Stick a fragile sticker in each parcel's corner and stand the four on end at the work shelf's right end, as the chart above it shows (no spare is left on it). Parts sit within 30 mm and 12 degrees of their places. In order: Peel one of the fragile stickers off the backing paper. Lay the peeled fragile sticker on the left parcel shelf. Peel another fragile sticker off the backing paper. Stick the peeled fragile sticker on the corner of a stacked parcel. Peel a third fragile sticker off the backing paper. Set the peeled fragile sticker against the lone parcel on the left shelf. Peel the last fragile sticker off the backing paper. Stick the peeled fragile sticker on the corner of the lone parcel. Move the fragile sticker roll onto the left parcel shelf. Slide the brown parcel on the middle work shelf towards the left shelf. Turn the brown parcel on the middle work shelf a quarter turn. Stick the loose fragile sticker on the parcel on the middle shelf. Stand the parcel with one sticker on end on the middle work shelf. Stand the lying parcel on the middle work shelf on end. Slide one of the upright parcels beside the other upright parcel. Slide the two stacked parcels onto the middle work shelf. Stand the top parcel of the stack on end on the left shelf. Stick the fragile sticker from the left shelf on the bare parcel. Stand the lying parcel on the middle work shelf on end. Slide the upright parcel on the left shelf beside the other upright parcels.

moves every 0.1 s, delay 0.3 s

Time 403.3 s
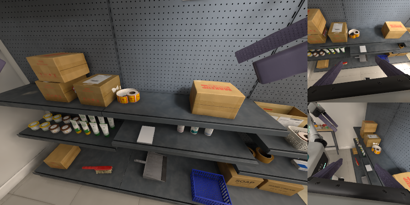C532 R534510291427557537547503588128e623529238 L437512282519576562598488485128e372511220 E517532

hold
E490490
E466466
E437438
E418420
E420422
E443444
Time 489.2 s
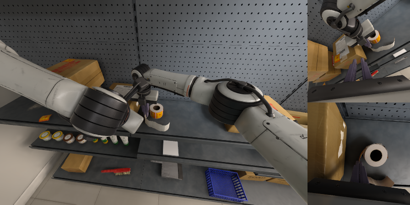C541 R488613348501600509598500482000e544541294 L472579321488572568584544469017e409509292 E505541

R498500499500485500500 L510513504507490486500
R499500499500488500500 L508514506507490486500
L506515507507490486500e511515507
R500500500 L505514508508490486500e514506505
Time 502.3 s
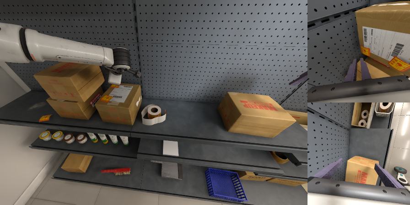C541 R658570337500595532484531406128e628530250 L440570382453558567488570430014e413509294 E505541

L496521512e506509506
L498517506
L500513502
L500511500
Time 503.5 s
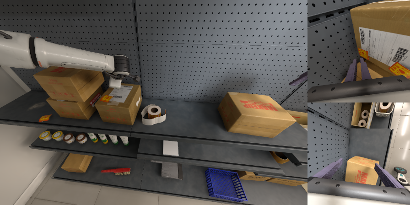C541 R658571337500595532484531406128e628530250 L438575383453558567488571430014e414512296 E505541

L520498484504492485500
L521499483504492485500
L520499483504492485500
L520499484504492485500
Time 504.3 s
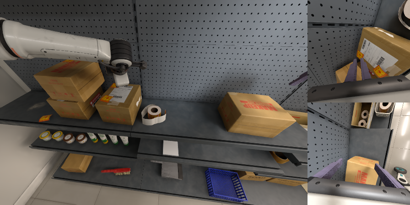C541 R658571337500595532484531406128e628530250 L451568369463567565527574439014e410508292 E505541

L521499485504493484500
L521501485503492485500
L521504485503492485500
L522507485504492485540
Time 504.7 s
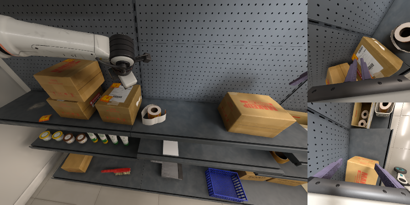C541 R657570337500595532484531406128e628530250 L460567362472570566551569448014e410507292 E505541

L522510486504492485540
L522513486504492485540
L522516487504493484540
L522519487504493484540
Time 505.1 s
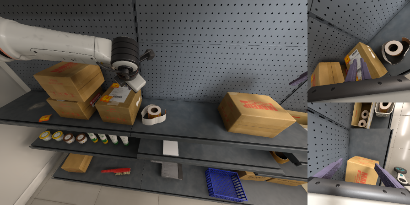C541 R658571337500595532484531406128e628530250 L470570355480572567571557460014e411508293 E505541

L523522487504492485536
L524523488504492485500
L523523488504492485500e513515509
L523524488504492484500e514516509
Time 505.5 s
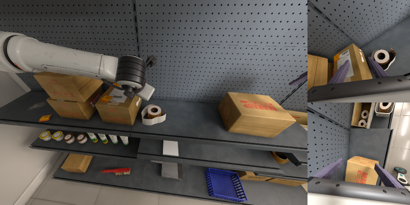C541 R658570337500595532484531406128e628530250 L479577349489571569587540472084e413513296 E505541

L523524487504493484500
L522523488504493485500
L521522489504493486500
L518519490503493487500
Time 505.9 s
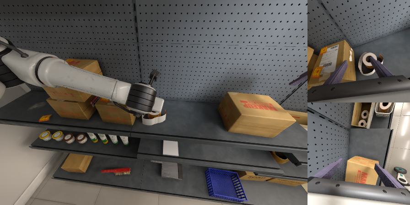C541 R657571337500595532484531406128e628530250 L490588344497568573597520485090e419520300 E505541

L511511494
L504503498501499498500
hold
hold
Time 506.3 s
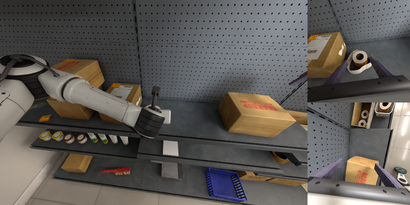C541 R657571337500595532484531406128e628530250 L498596339503565576600501496090e426530304 E505541

L500511510499500500497
L500521519
L500524522
L501522521e502509501
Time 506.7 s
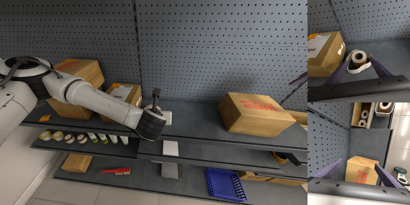C541 R658571337500595532484531406128e628530250 L499597340503564577600500496090e427532304 E505541

L501518518
L501515516
L501515516
L500513514
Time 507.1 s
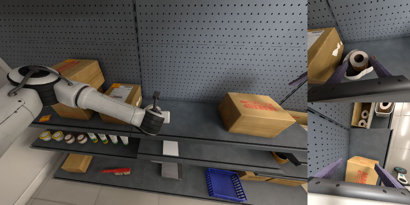C541 R657571337500595532484531406128e628530250 L499608349502565576600500497087e427537304 E505541

L500508508
L498507504500500501496
hold
hold
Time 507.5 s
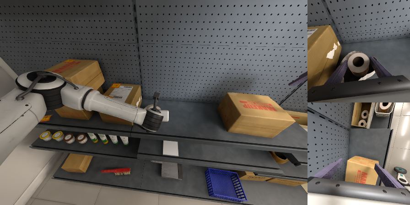C541 R658571337500595532484531406128e628530250 L500612355504564577600499496086e428540305 E505541

hold
hold
L498506500500499502496
hold
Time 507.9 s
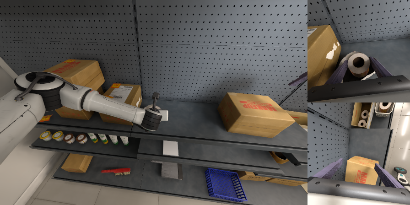C541 R658571337500595532484531406128e628530250 L500612356505564577600498495083e427541305 E505541

L498506500500499503496
hold
L498505500499499502496
hold
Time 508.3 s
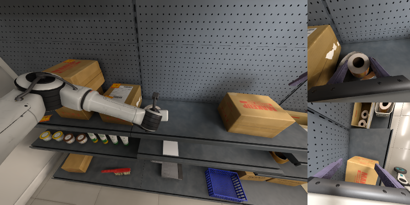C541 R658571337500595532484531406128e628530250 L500612356505564577600498496077e427541305 E505541

hold
L498505500500500503500
hold
hold
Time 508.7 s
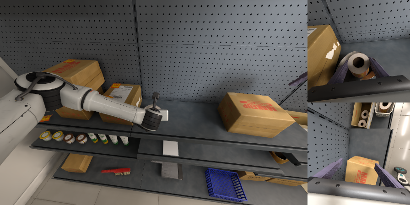C541 R658571337500595532484531406128e628530250 L500612356504564576600498496077e427541305 E505541

hold
L498495500
L498485500
L500476501
L500473499e498483499
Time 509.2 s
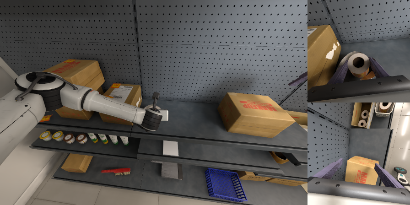C541 R658571337500595532484531406128e628530250 L500612356504564577600498496077e427541305 E505541

L497469499e494479497
Re499499501 L496466499e491478497
L495464498
L495462498
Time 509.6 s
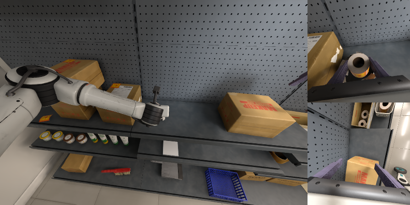C541 R658571337500595532484531406128e628530250 L499604355503565576600500496077e426536304 E505541

L494464498
L494464499
L494464498
L494464498501500500500e491480492
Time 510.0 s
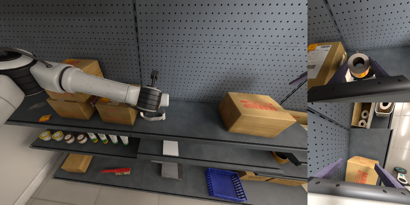C541 R658570337500595532484531406128e628529250 L497588355503564576600500496077e422526302 E505541

L493462498502500500500e491479491
L493459498502500500500e491481491
L492458497502500500500e489482490
L491458497502500500500e489482489
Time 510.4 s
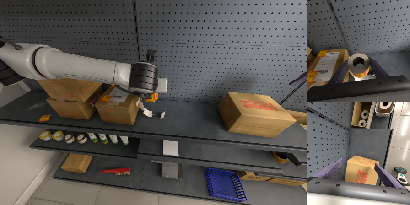C541 R658570337500595532484531406128e628529250 L494572354503564577600500496077e418518299 E505541

L491458497503501500500e489483488
L491457497503501500500e489484488
L491457497503501500500e490485488
L491458498e491485488
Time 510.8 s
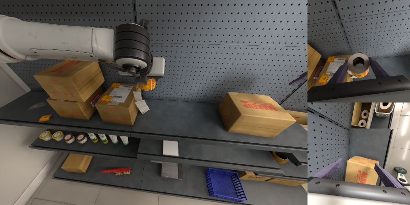C541 R657571337500595532484531406128e628529250 L491554352504562578600500495077e413510295 E505541

L492463498502500500500
L494469497502500499500
L496482498502500500500
L498493500
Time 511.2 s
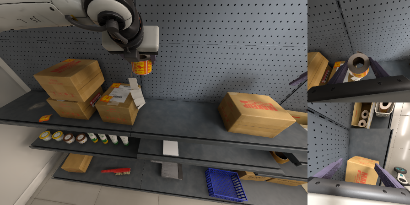C541 R658571337500595532484531406128e628530250 L487535351505559580600500494077e409503289 E505541

hold
hold
hold
hold
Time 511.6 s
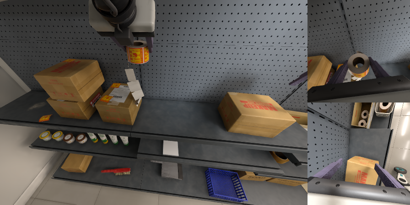C541 R658571337500595532484531406128e628530250 L485526351505557582600500494077e408500287 E505541

hold
hold
Le500509506
Le502518512
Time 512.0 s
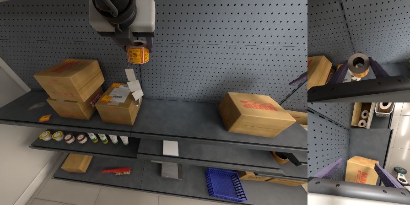C541 R658571337500595532484531406128e628530250 L485527351505557582600500494077e408500287 E505541

Le503521513
Le504521513
L500500490499504500500e497516507
L499501472497510501500e485509497
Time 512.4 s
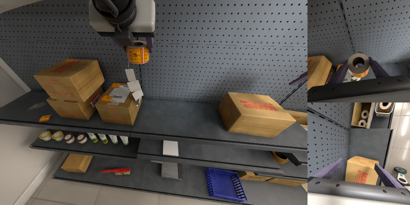C541 R658571337500595532484531406128e628529250 L485527351505558582600500494077e408504290 E505541

L496501458495514501500
L495502451494516501500
L490502452493517502500
L481502455493515502500
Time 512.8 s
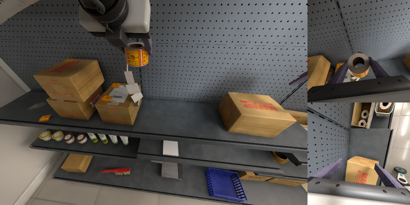C541 R658570337500595532484531406128e628529250 L484527340515561578598501481077e403511291 E505541

L469502464494511502500
L457502478495506502500
L449501490495502502500
L447501497496500501500e464517463
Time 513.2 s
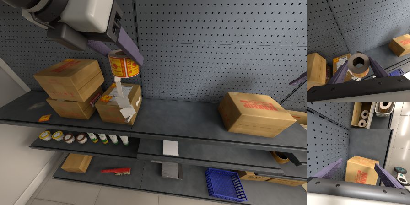C541 R657570337500595532484531406128e628529250 L478527323529567569592500461077e393514285 E505541

L446501499497498501500
L446500500498497501500
L446500501498497501500
L447500502498497501500
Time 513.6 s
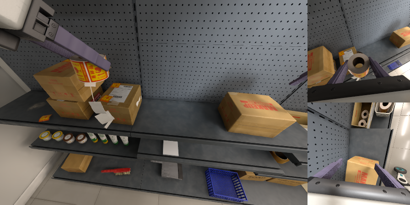C541 R657571337500595532484531406128e628530250 L456528319529571564591500458077e376522271 E505541

L447500502499497501500
L446500503500496501500
L446500504501495501500
L447500506501494500500
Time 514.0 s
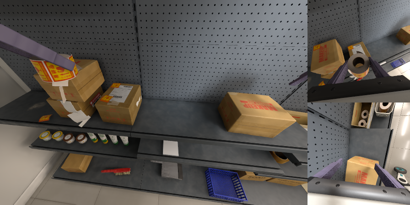C541 R658571337500595532484531406128e628530250 L432529319526573563593499462077e366530255 E505541

L447500507501494500500
L446500506502494500500
L446500506502493500500
L446499506502493500500
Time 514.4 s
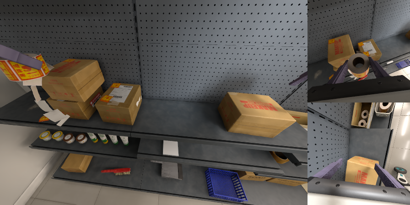C541 R658571337500595532484531406128e628530250 L408529321522573565595500469077e362535240 E505541

L447500507502494500500
L447500507502494500500
L447500507502493500500e499503496
L447500509503491500500e499502500
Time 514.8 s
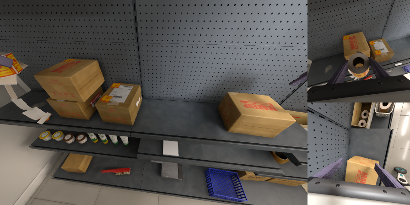C541 R658571337500595532484531406128e628530250 L385529324516571569597500478077e361537231 E505541

L447500514504489501500e499502501
L449500519505486501500
L453500523507484501500
L457501526507483502500
